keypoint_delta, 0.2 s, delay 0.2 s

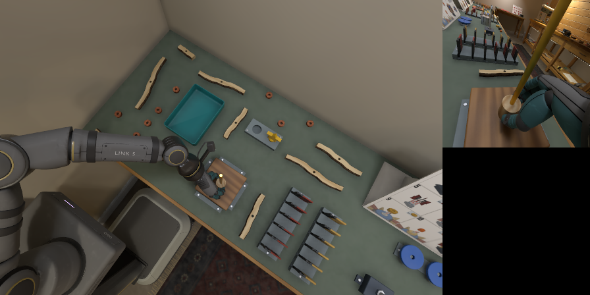R -4 669 35, 40 91 13, 29 1 -96, 25, tips 13 18 104, 18 57 105, 4 55 105. Base. Camera 729, 0 97 23, 100 0 0

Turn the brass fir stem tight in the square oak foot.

R497501528524499438489498465t502519495i499488496m500495499 B500500500
